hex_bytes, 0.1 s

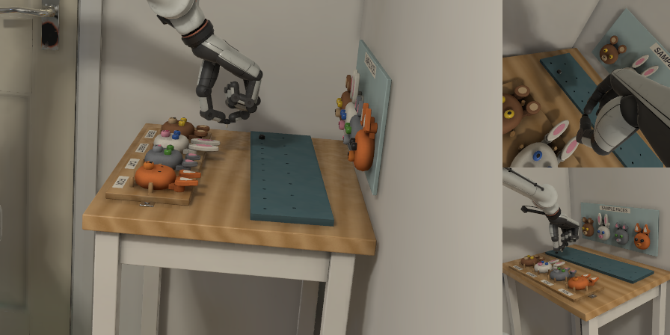R -16 395 1675, 1 100 1, 93 -1 37, 0, tips 24 51 155, 26 80 157, 9 63 97, -14 58 87, -31 57 78. Base. Camera 460, 2 28 96, 100 -8 0

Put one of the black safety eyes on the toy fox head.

72372C7F67FE7FF80BFF4800800800800800800800800800800800800800800800800800800
